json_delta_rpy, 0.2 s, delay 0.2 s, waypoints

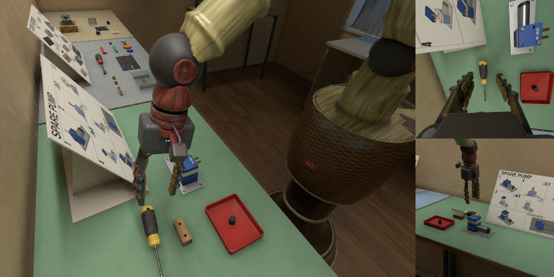R 753 -52 126, 22 3 -98, -96 17 -21, 58. Camera 835 240 533, -44 -62 -66, -85 53 6

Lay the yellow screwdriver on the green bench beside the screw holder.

{"arm": {"position": {"x": -23.4, "y": 1.8, "z": 38.9}, "rotation": {"roll": -2.3, "pitch": -7.9, "yaw": -0.3}}}
